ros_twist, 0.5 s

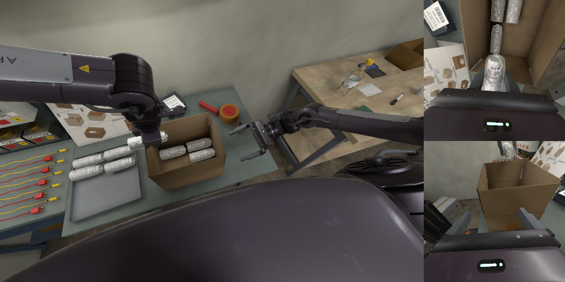R 357 -201 189, 1 94 -34, 100 -1 0, 110. L 432 86 268, 24 15 -96, -97 0 -24, 43. Base. Head -17 60. Camera 119 -22 715, 47 -15 -87, -30 -95 0

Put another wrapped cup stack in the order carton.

right_twist: {linear: {x: 0.000, y: 0.001, z: 0.000}, angular: {x: 0.00, y: 0.00, z: 0.00}}
right_gripper: {position: 0.110}
left_twist: {linear: {x: 0.000, y: -0.085, z: -0.195}, angular: {x: 0.00, y: 0.23, z: -0.01}}
left_gripper: {position: 0.041}
cmd_vel: {linear: {x: 0.000, y: 0.000}, angular: {z: 0.000}}
head: {pan: 0.00, tilt: 0.00}
